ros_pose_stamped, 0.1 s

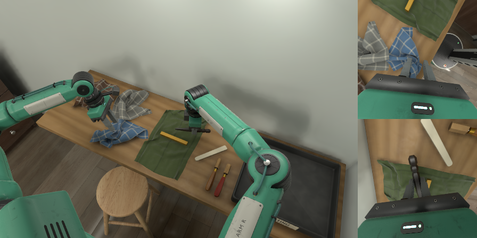R 686 7 66, 0 -1 -100, -93 -36 0, 18. L 528 300 121, 1 -35 -94, -94 -33 11, 31. Base. Camera 133 -191 927, 53 26 -80, 44 -90 0
right_pose: {position: {x: 0.6863, y: 0.0071, z: 0.0665}, orientation: {x: 0.826, y: -0.564, z: 0.003, w: 0.004}}
right_gripper: {position: 0.0178}
left_pose: {position: {x: 0.5282, y: 0.2996, z: 0.1214}, orientation: {x: 0.807, y: -0.563, z: 0.105, w: 0.142}}
left_gripper: {position: 0.0312}
base: {forward: 0.0000, left: 0.0000, turn_left: 0.000}

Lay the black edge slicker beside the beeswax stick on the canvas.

right_pose: {position: {x: 0.6792, y: 0.0340, z: 0.0612}, orientation: {x: 0.782, y: -0.624, z: 0.005, w: -0.001}}
right_gripper: {position: 0.0131}
left_pose: {position: {x: 0.5282, y: 0.2994, z: 0.1215}, orientation: {x: 0.807, y: -0.563, z: 0.105, w: 0.142}}
